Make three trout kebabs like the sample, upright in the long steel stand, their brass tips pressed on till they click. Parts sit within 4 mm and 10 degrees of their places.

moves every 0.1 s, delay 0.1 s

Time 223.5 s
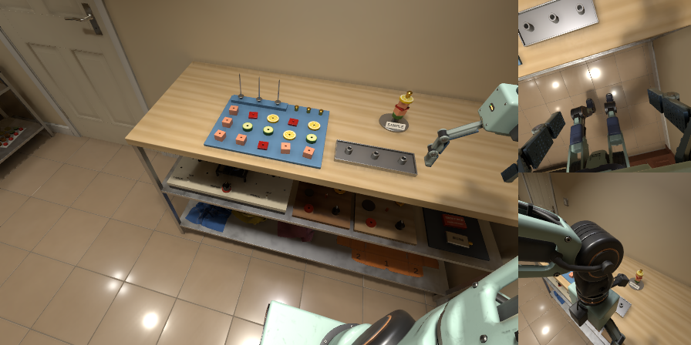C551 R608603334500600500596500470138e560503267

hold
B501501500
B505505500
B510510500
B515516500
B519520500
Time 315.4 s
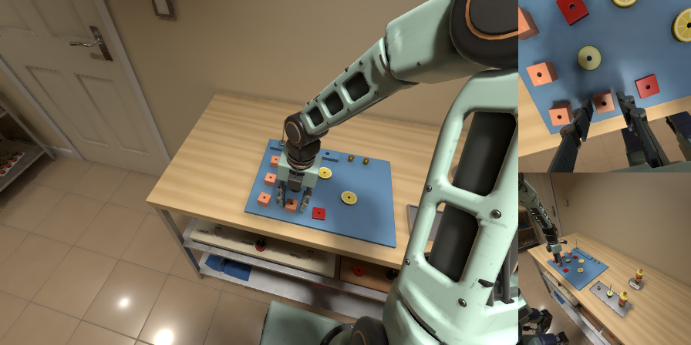C551 R523654346500600500595500468046e547514299

hold
hold
R500500500500500500482
hold
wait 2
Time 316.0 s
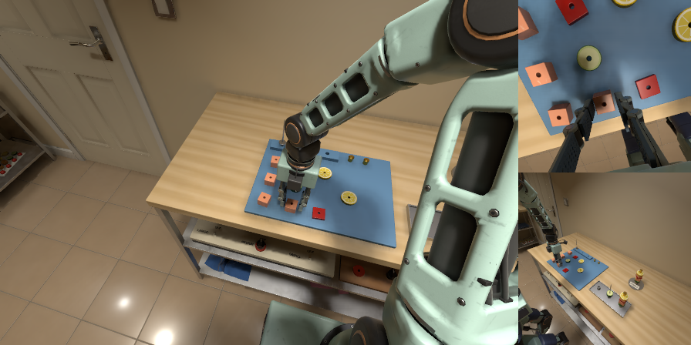C551 R523654347500600500595500468034e547514299

hold
hold
R503495500
R508485499
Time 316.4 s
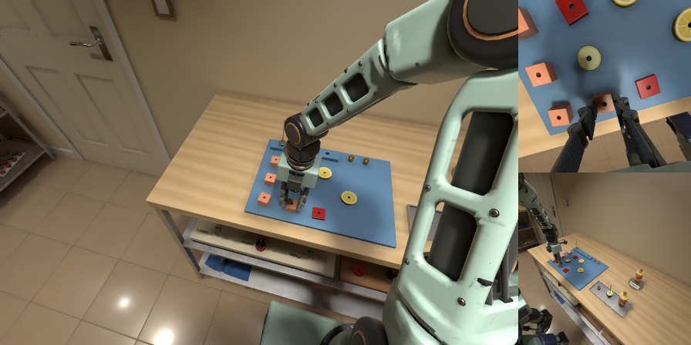C551 R523653346500600500595500468030e547514299

R520480497
R536481496
R547484495
R551485494
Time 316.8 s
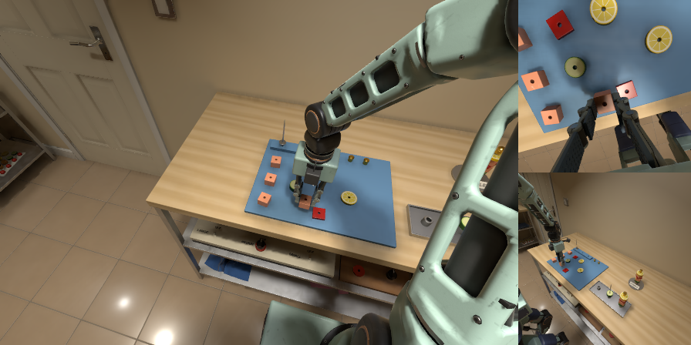C551 R537645345500600500595500468030e553509288

R552486493
R551486493500499500500
R552486494e515496482
R551486495e515498485
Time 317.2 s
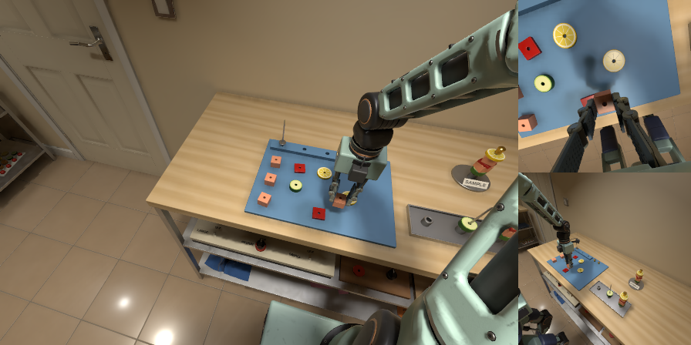C551 R559639342499600501595501469030e559507279

R552487494
R551487494500499499500
R551486494
R550486494
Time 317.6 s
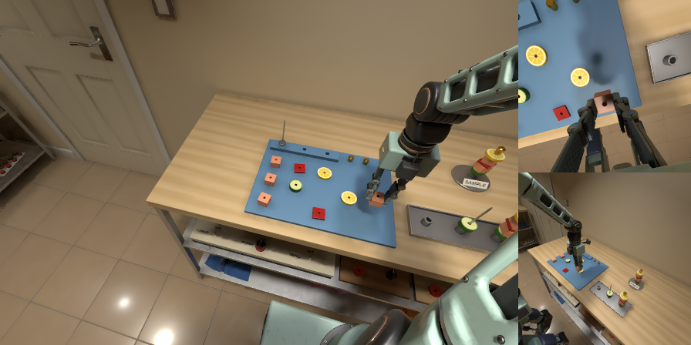C551 R582633339499600501595501470030e564506274

R551486493499499499500
R551487493
R551487494
R552486494500500500500
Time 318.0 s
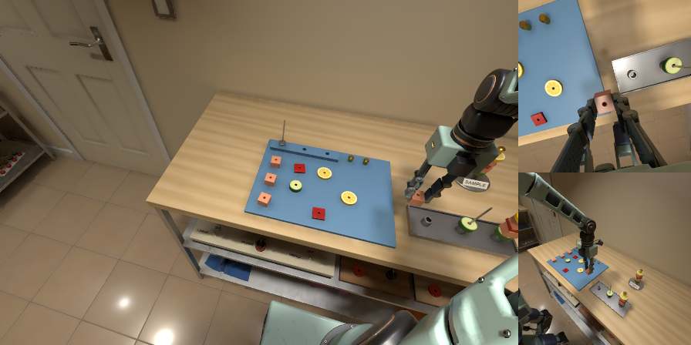C551 R604627336500600500596500471030e570508271

R551487494500499500500
R552487494e522510496
R551488494
R550490494
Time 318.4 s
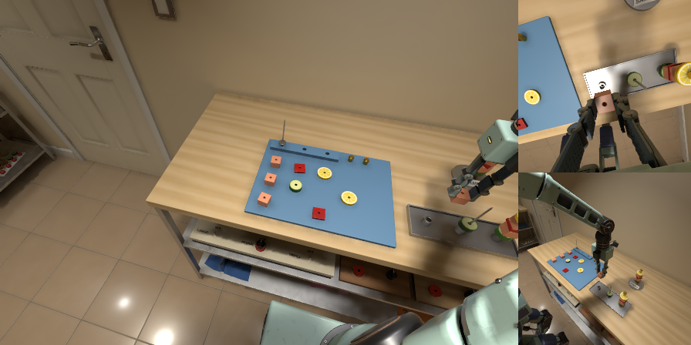C551 R623622333499600500596501472030e577511270

R543492495500499499500
R532496497
R519498498
hold
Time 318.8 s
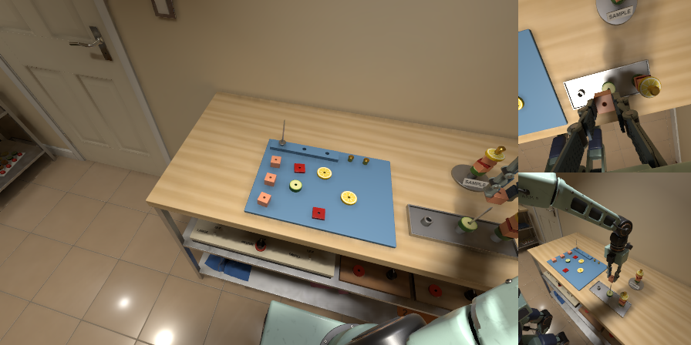C551 R640619331499600500596501473030e586516271

hold
hold
R498502496
R497505491
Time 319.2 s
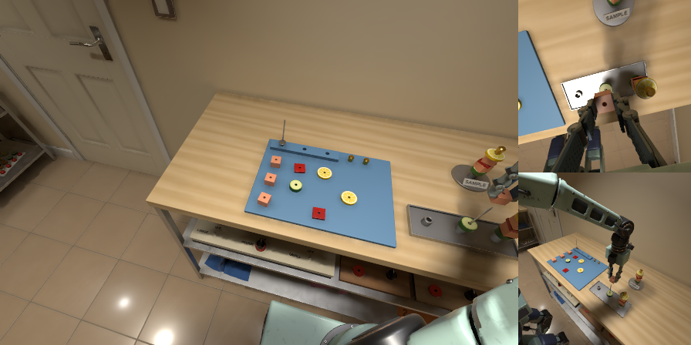C551 R641619331500600500596500473030e586516270

R497507491
R498508495
R499509498
R500510499
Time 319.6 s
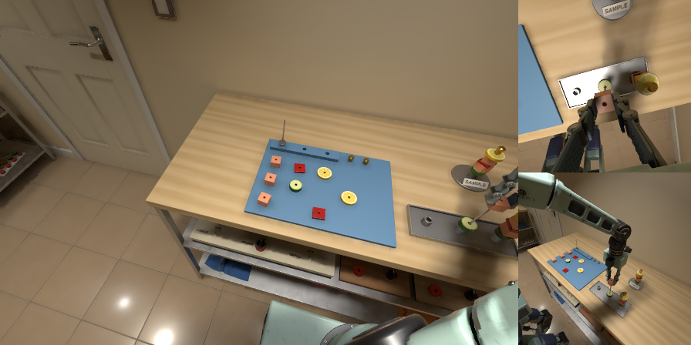C551 R640622328500600500596500473030e586515269

R500514500
R500520500
R500525500
R500528500
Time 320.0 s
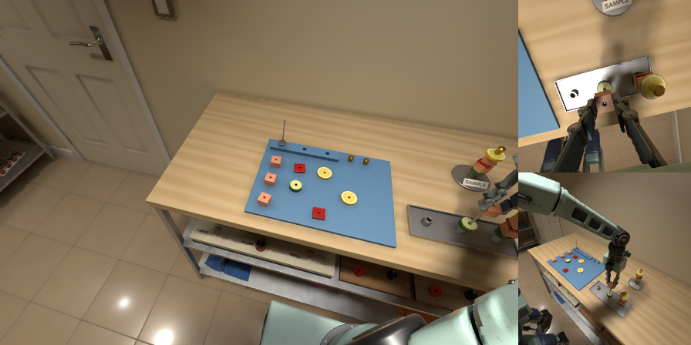C551 R640631328500600500596500473030e589518271

R500528500
R500528500
R500521500
R500513500
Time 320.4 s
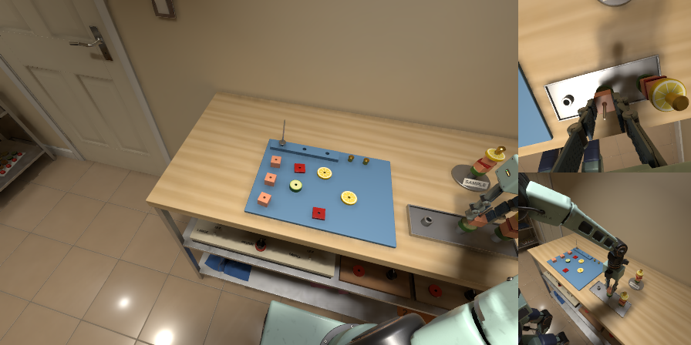C551 R640642328500600500596500473030e593522273

R499505500
R499502500
R500500500
hold
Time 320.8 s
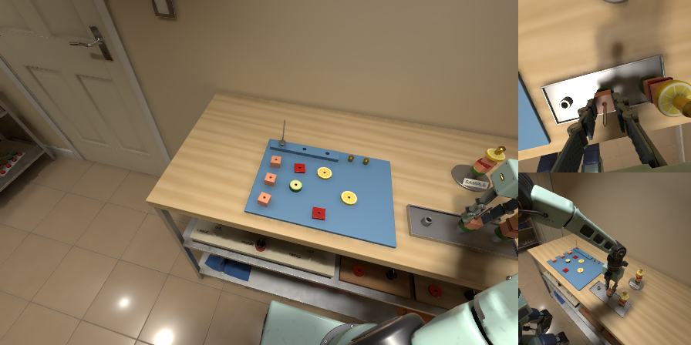C551 R639644328500600500596500473030e593522274

hold
hold
R500500500500500500520
hold
hold
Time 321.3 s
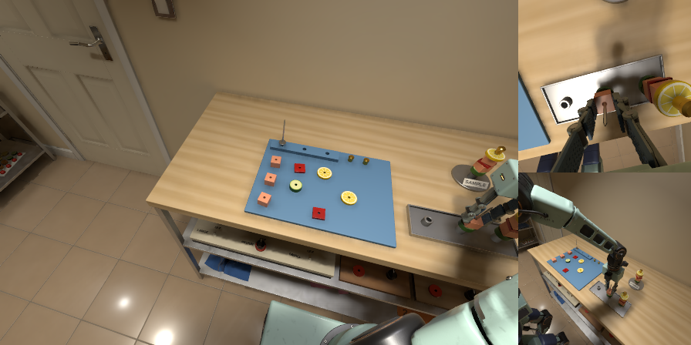C551 R640644328500600500596500473038e593522274

hold
hold
hold
R500493500e500498495
R500481500
